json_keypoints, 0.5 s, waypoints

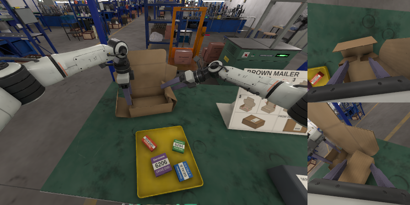R 643 -84 105, 26 76 -59, 52 -63 -58, 93. L 577 137 87, 0 -1 -100, 99 13 0, 79. Base. Head 0 46. Camera 147 -1 484, 70 0 -71, 0 -100 0
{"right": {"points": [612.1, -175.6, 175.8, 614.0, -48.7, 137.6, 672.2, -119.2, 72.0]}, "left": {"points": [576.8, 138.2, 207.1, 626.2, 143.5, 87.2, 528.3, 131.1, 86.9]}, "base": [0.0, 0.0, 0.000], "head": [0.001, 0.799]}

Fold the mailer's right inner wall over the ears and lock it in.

{"right": {"points": [614.2, -175.1, 173.7, 611.2, -42.3, 141.0, 679.2, -124.7, 64.3]}, "left": {"points": [574.8, 138.9, 185.3, 623.2, 144.4, 64.9, 524.2, 132.8, 65.8]}, "base": [0.1, 0.0, 0.000], "head": [0.000, 0.797]}
